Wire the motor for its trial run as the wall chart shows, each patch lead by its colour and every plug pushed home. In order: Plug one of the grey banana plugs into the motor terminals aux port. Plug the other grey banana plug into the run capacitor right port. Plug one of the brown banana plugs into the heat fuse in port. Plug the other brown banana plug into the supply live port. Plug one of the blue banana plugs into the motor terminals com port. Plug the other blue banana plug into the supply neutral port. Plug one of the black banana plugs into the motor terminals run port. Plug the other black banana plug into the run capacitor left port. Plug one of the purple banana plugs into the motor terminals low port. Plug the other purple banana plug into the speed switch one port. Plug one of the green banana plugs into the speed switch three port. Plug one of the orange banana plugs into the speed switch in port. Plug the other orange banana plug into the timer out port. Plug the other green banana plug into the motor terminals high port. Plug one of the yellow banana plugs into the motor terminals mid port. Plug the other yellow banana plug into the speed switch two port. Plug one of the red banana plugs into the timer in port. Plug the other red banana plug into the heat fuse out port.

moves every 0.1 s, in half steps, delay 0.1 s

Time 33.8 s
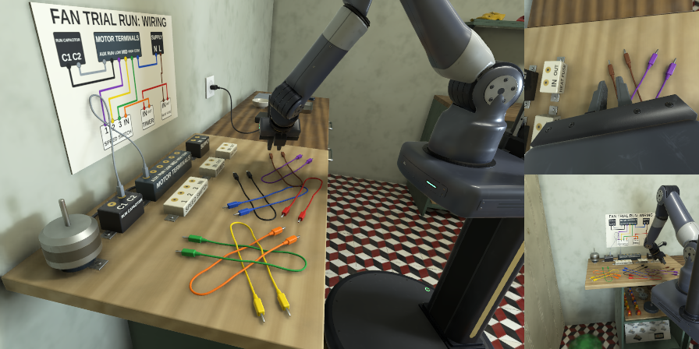C527 R516587468495577564600499508019e559468428

R498520530
R497532542
R496540544
R498538530500500500500
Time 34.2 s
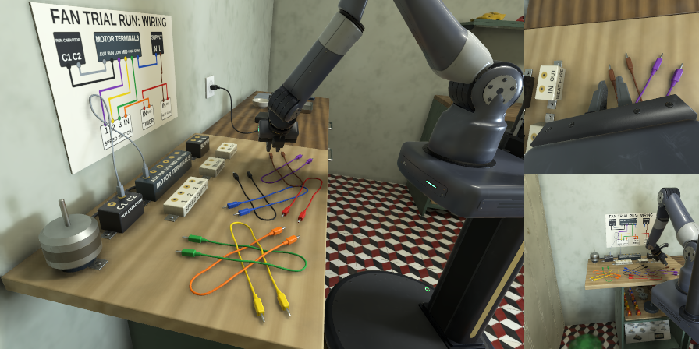C527 R516591473496577564600499508019e557471432

R501530513
R500518503
R502510501
R503504500
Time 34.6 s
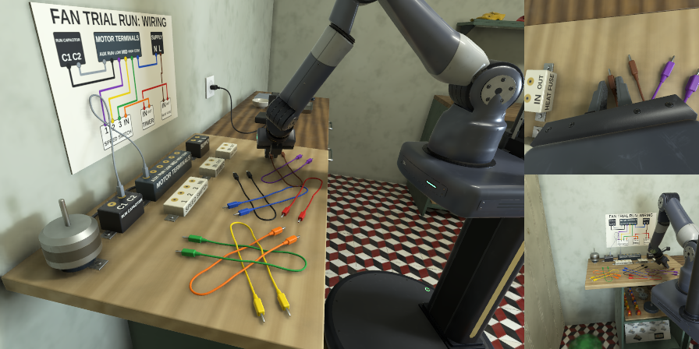C527 R515598477496577564600499508019e554477435

R503504500
hold
R503504500498500499481
hold
hold
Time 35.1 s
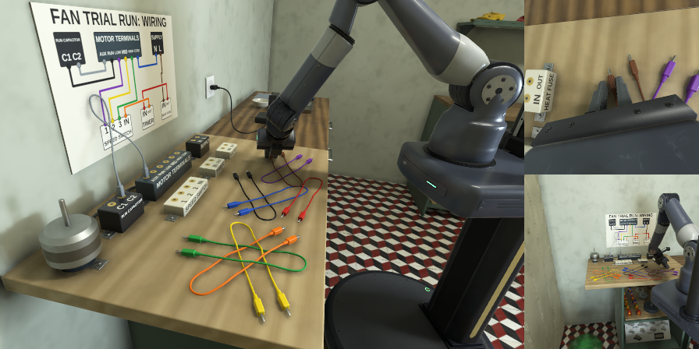C527 R515598477495577564600499508018e554477435

hold
hold
hold
R504486501496506502500
R503468500490512507500
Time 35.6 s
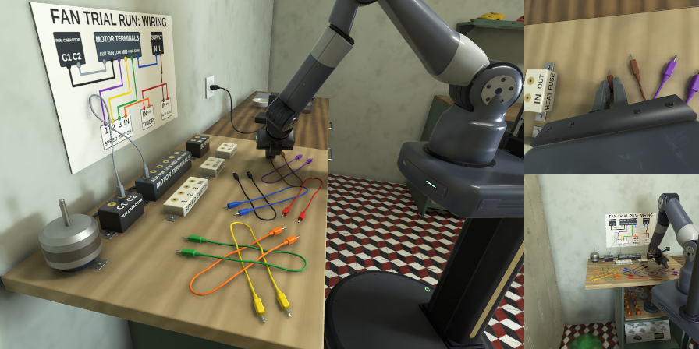C527 R514598477495577564600500508010e554477435

R494458498478524514500
R488462496464536519500
R481468496458540521500
R476472495455538524500
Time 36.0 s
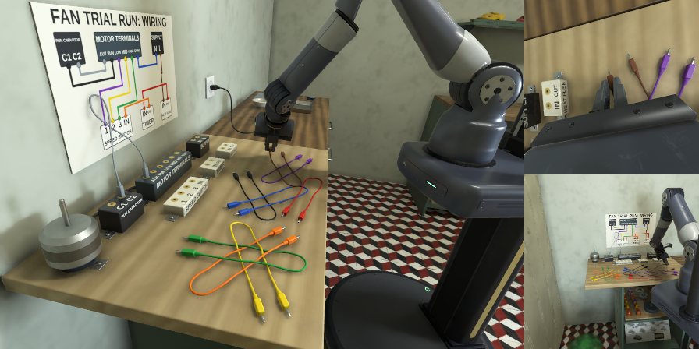C527 R513591477498586551599509490010e559470438

R471478492454536526500
R468480489454536526500
R465482490455534529500
R464484491455534529500
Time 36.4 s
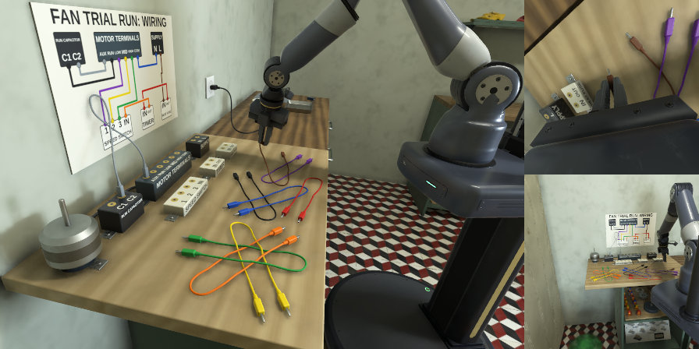C527 R507586475491597522589518458010e565465445

R461486492456534530500
R461488492458534531500
R460488494461536534500
R461490496462536532500
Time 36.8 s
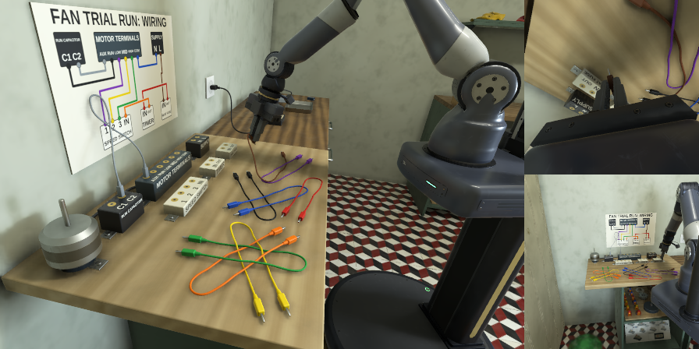C527 R498583473470595495570518431010e568465452

R460492498466536530500
R457490501469536529500
R459492502473538527500
R459494505474538526500
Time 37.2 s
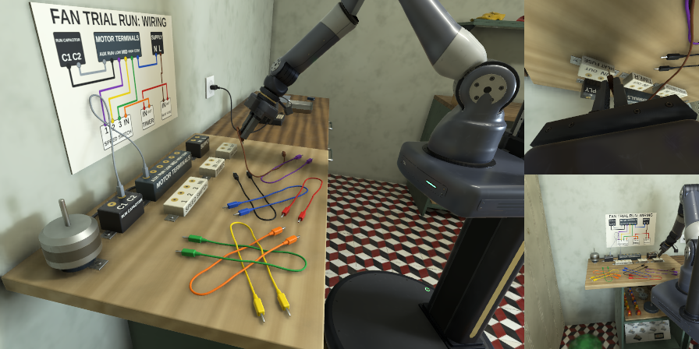C527 R489581473446583484545512412010e568468457

R460496508478538524500
R461498509480536520500
R464502509487528515500
R468506507493516510500
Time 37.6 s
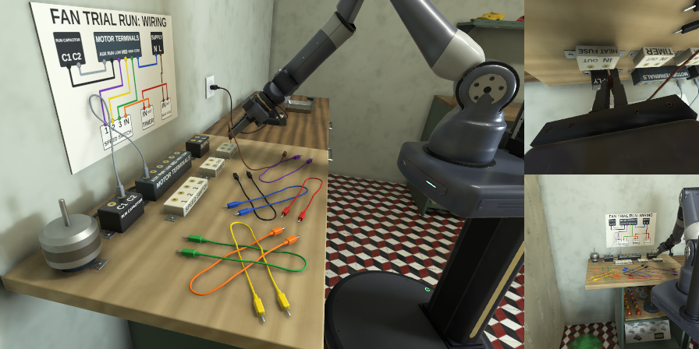C527 R480581475429570489518502402010e565471458

R480508503496506505500
R492508501
hold
hold
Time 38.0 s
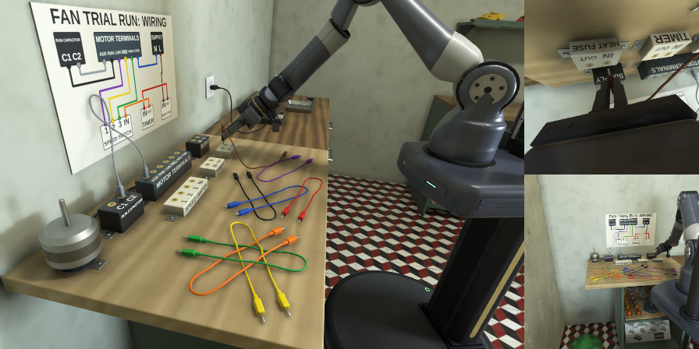C527 R475583476425566492510499401010e562475459

R503498500
hold
hold
R500506500
R498512499499502502500
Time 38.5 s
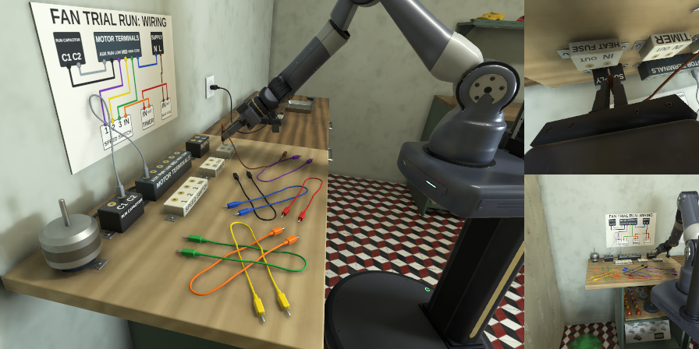C527 R475583476425566492510499401010e562475459

R501514498
R503512500
R503512500
R501514498
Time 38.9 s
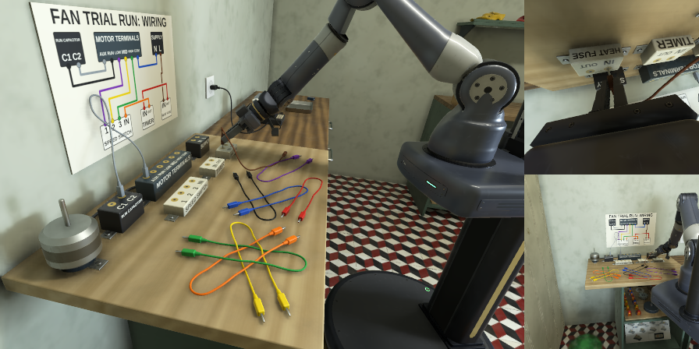C527 R475586476425565492510499400010e561477459

hold
R503508500
hold
hold
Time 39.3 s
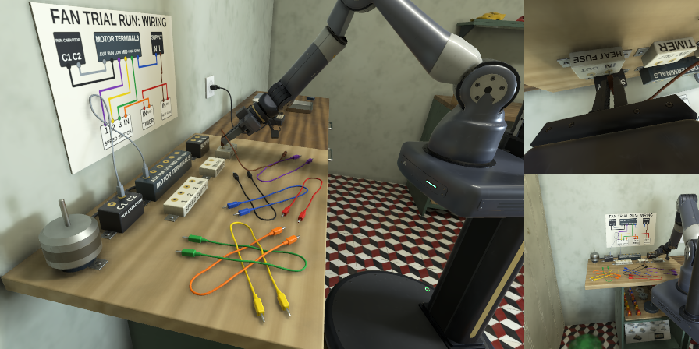C527 R475587476424565492510499400010e560479460

R501512498501500498500
R501518498
R501522498
R501526498
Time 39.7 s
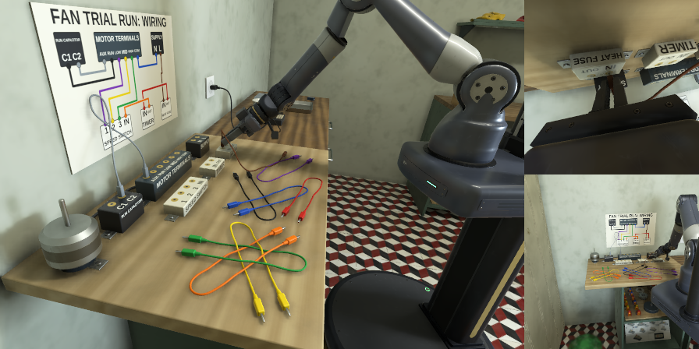C527 R475588476424565492510499400010e560479460

R501532498
R501534498
R501530498
R501528498
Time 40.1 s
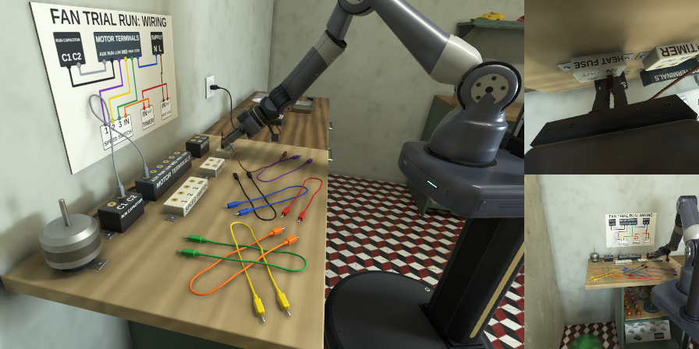C527 R475589476423563492510500400010e559481460

R501522498
R501512498
R501504498
R502496497
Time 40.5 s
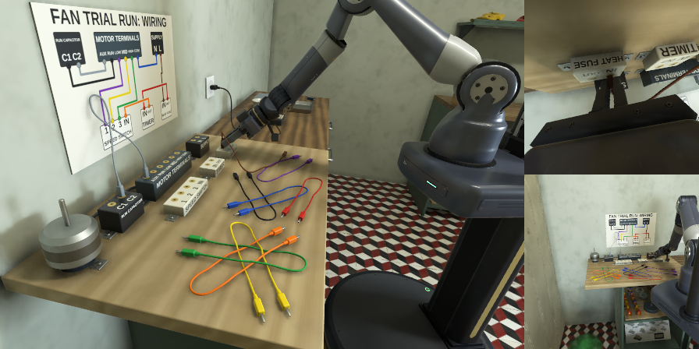C527 R475589476424564492510499400010e559480460

R502494497
hold
R503494500
hold
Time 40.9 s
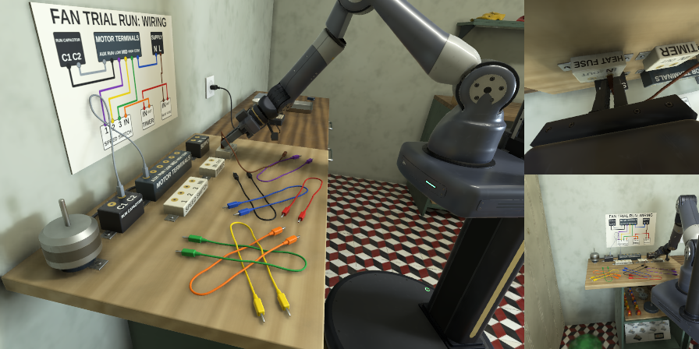C527 R475589476425565493509499400010e560480460

R503498500
hold
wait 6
R503498500500500500510
R503498500500500500509
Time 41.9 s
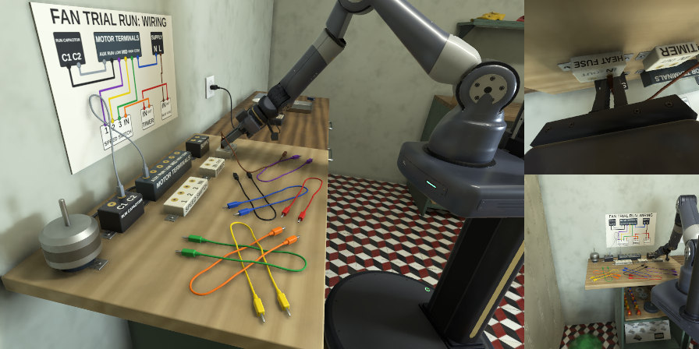C527 R475589476425565492510499400010e560480460

hold
hold
hold
hold
R519476501
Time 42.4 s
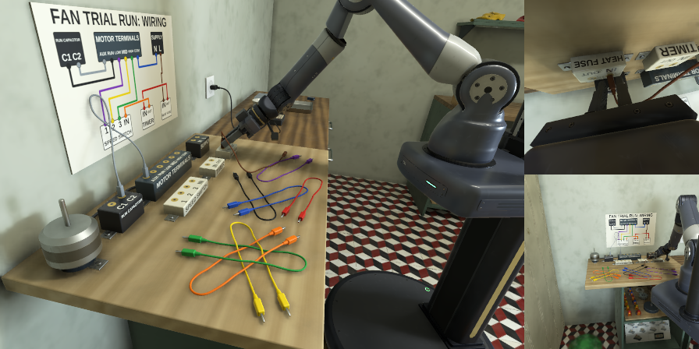C527 R475589476425565492510499400019e560480460

R540452502498502499500
R554438504495498496500
R559440503492488497500
R558450502490480493500
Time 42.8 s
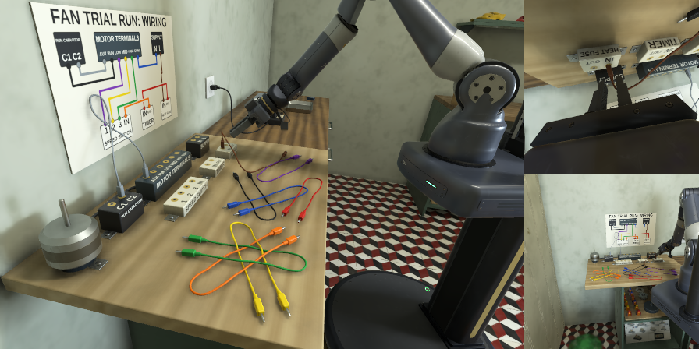C527 R483579476426566490511497401019e566471459

R556466498489474485500
R558480495490470476500
R561492494493470468500
R565502492498470459500
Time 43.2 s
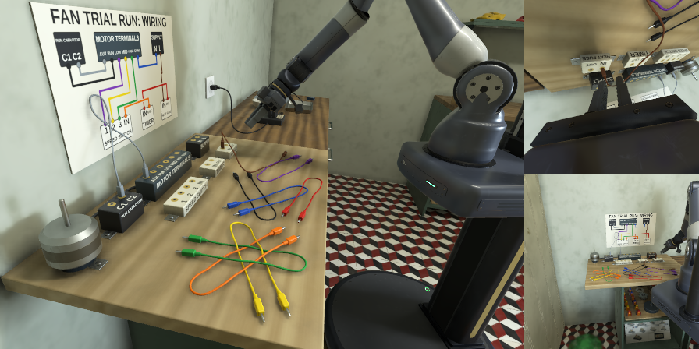C527 R496573476439574471529487405019e575464462

R564510490504470454500
R560516489512472449500
R556518491516474447500
R553516491523476448500
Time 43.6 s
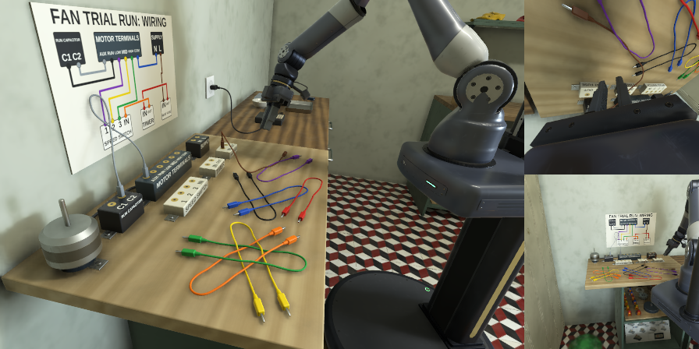C527 R509575473475591466542478412019e575463461

R549516494527480448500
R545516493534482450500
R544516494537482453500
R538518495539482456500
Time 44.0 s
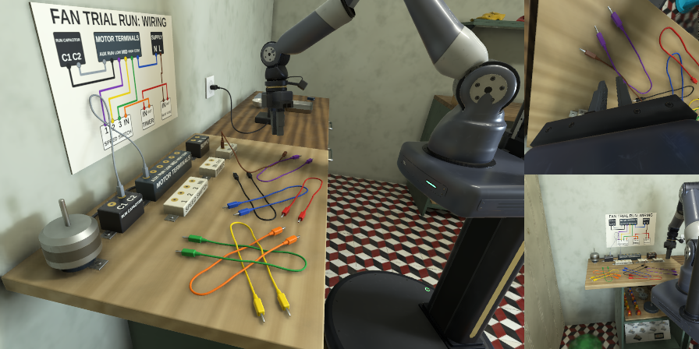C527 R520579472515598485547480414019e569465455

R535520496540484458500
R531524498544484460500
R524526500544484463500
R514524501537486473500
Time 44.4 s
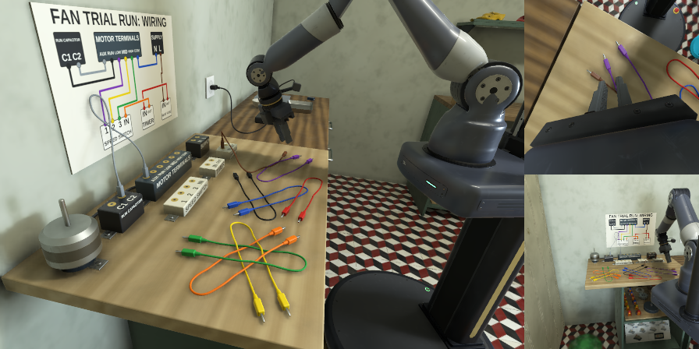C527 R527583472545588518552491415019e560471446

R508516503526490484500
R506508502514494491500
R503504502508496496500
hold
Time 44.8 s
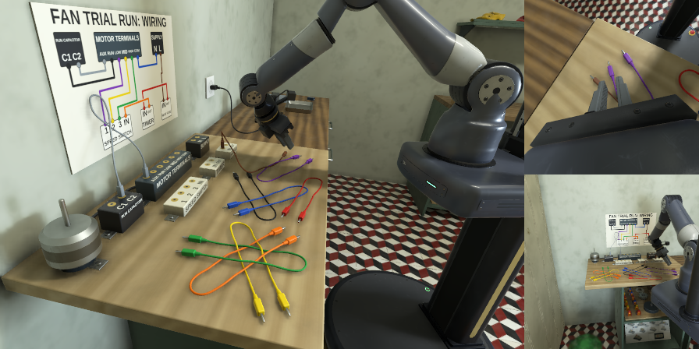C527 R528587472553577535557498418019e553479440

hold
R501498498500500500500
hold
hold
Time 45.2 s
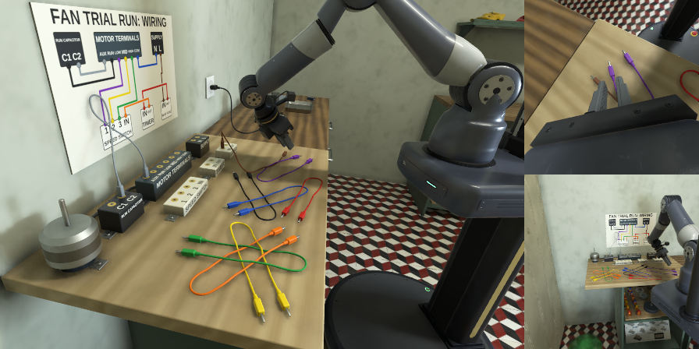C527 R528587472553576537558499418019e553479440

hold
R515508511500498500500
R529516521
R542528528500496500500
R543534529500496500500
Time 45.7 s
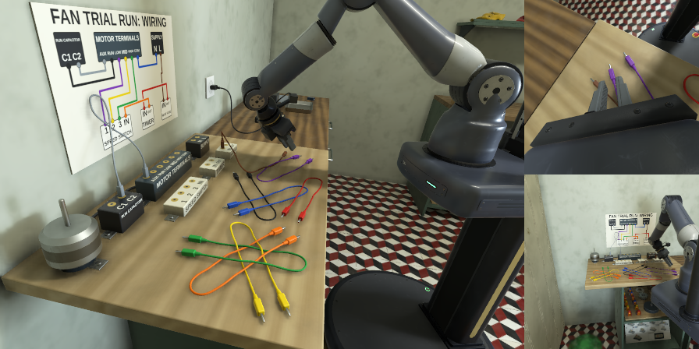C527 R531589474553576537558499419019e553479441

R531536522
R518530513500498500500
R508520503
R503512500
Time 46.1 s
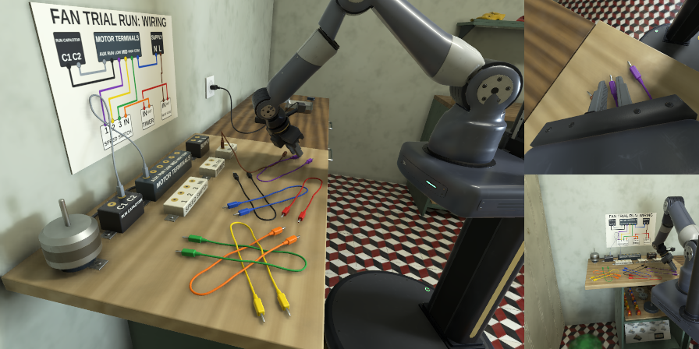C527 R538596479552576538560499420019e553481444

R500506500
hold
hold
R503498500500500500481
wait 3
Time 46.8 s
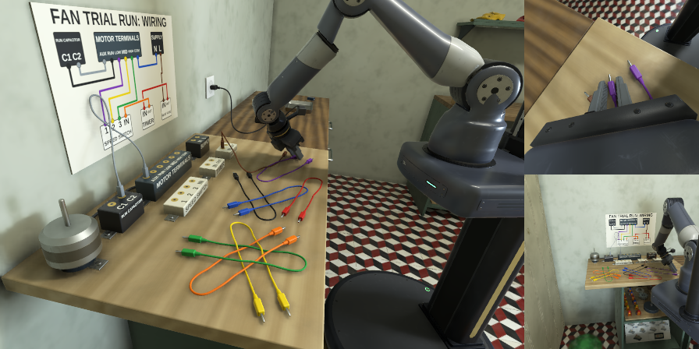C527 R538598479552576538560499420019e552483445

hold
hold
hold
hold
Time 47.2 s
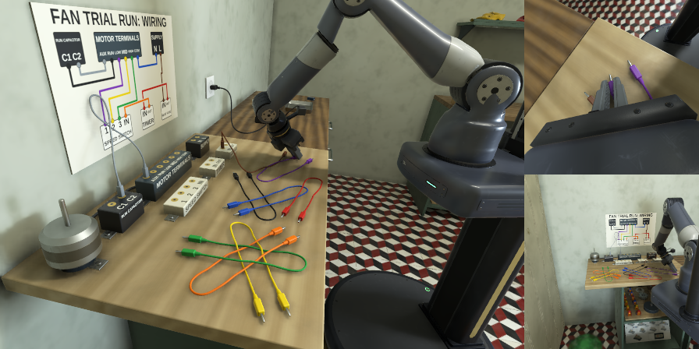C527 R538598479552576538560499420010e552483445

hold
hold
R495490504499492502500
R488480506499484504500
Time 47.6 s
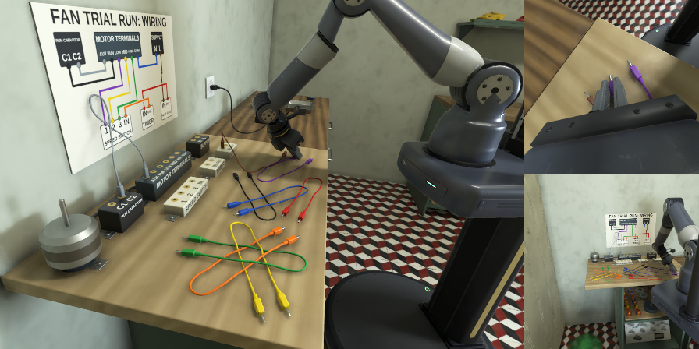C527 R538598479552576538560499420010e552483445

R479470509501476506500
R472464512501468506500
R463472517501466506500
R456484520501464506500
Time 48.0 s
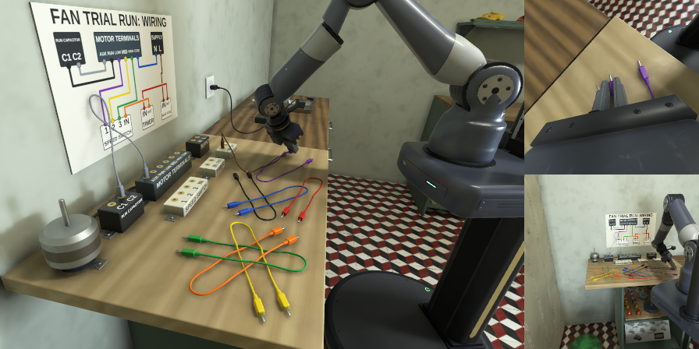C527 R533592481542578547573501432010e555477442

R450492521502464504500
R450496521502464504500
R449498523502464504500
R449498523503466502500
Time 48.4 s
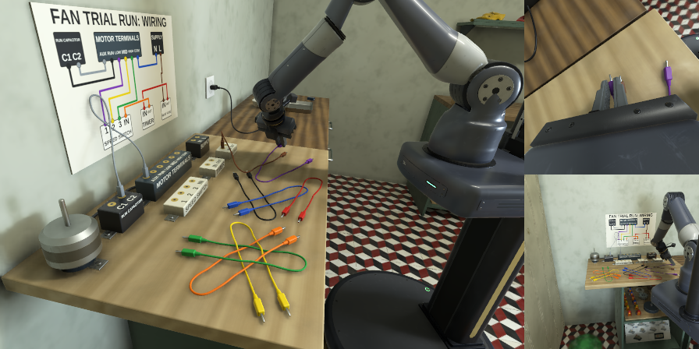C527 R523590486526578556589504454010e556476441

R449502523503466500500
R452508519503464500500
R464524516501464496500
R475536511501468491500
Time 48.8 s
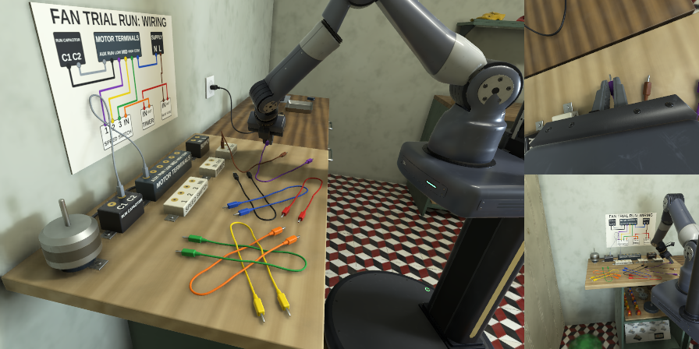C527 R511591491510577563598504479010e554478442

R484534508500476493500
R493522503501484496500
R517508493
R535502486500498500512
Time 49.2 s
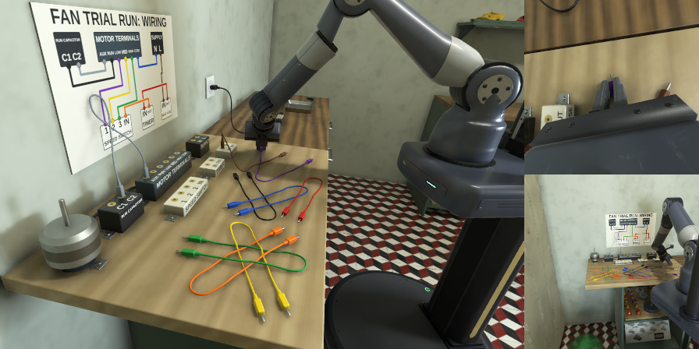C527 R507598492502577564600499498010e552483444

R531500488
hold
hold
hold
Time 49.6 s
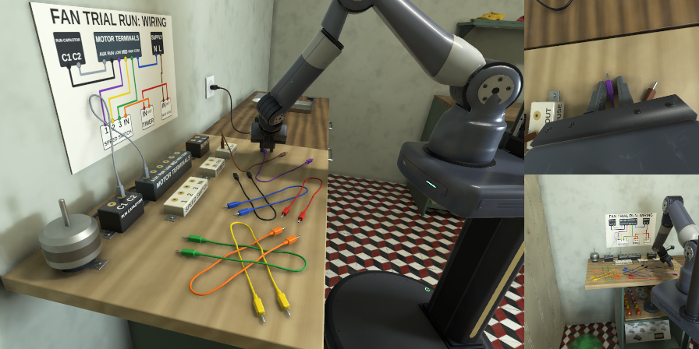C527 R512598490501577564600499499022e553480443

hold
R503480500502504501497
R505462496502512504500
R507456487506528505500
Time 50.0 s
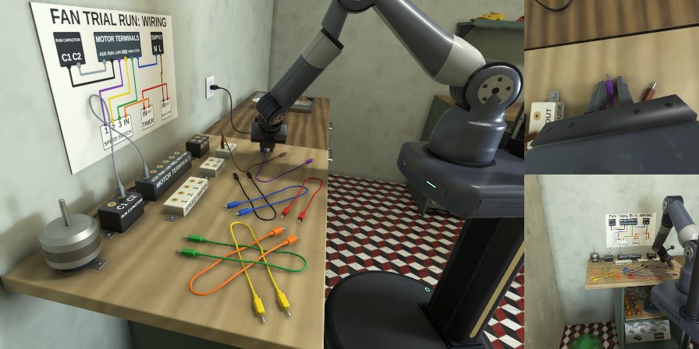C527 R512597490502576565600499498019e553480442

R512460477508544503500
R513468465507550500500
R519478457506552499500
R521488454504552495500
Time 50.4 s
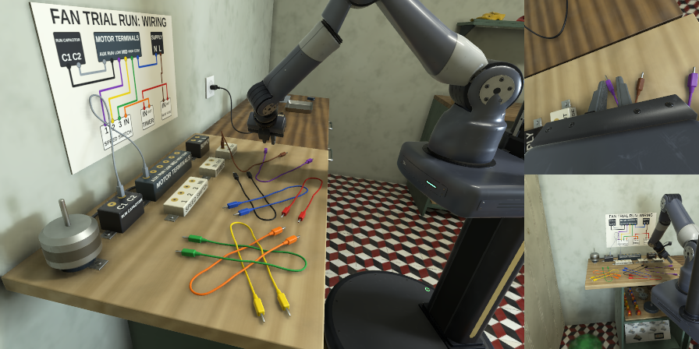C527 R514588485519574565595502470019e553478438

R521494454502550494500
R516498465502540494500
R512498474499528494500
R508498486500516497500
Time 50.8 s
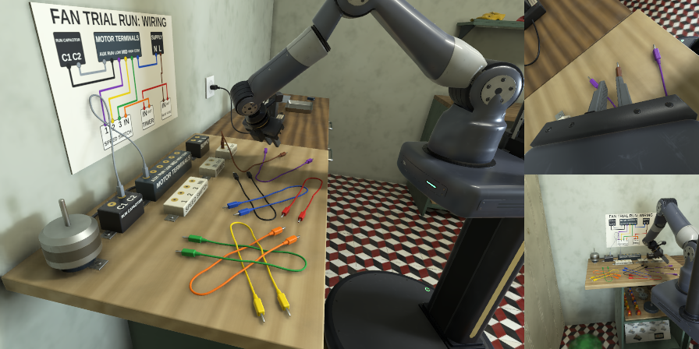C527 R517587476543571556579500438019e550484435

R505498494500508500500
R504500498500504500500
hold
hold
